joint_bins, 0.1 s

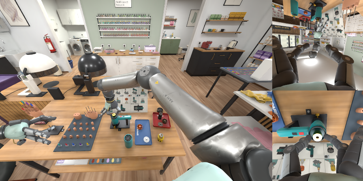R joints 101 1 -127 60 -62 27 82, 643 -59 140, -1 -1 -100, 34 94 -1, 32, tips 0 -26 145, 23 101 130, 0 24 147, -23 100 131. L joints 81 71 -92 88 -31 55 -37, 584 267 294, 17 -93 -34, 98 17 0, 44, tips 0 31 145, 23 -101 131, 0 -30 147, -23 -101 131. Torso joints 766. Base. Head -24 36. Camera 136 -32 728, 74 -32 -59, -40 -92 0

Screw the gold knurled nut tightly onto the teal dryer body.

127 128 131 127 124 126 83 66 128 128 128 128 129 127 128 128 128 128 128 128 128 128 128 128 128 128 128 89 128 128 128 128 128 128 128 128 128 128 128 128 128 128 128 128 128 128
